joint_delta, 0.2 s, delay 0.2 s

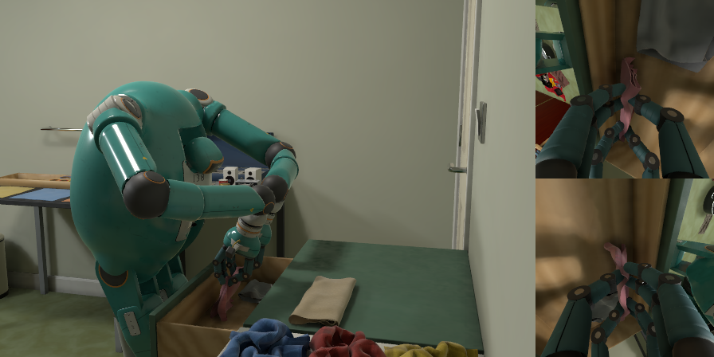R joints 49 57 -61 112 89 -86 -118, 276 -185 799, -41 15 -90, -91 0 41, 0, tips 0 -9 145, 12 7 145, -12 5 148. L joints 72 11 -75 82 -91 82 82, 276 -108 798, -40 -10 -91, 92 -1 -40, 0, tips 0 11 145, 12 -6 147, -12 -5 147. Torso joints 487. Base. Camera 758 -1509 1299, -27 95 -17, 96 27 -1

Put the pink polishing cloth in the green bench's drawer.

R490491491484441534486500t500512494i500494498m500487494 L501496477485451470493500t500487494i500510496m500511495 B500500500
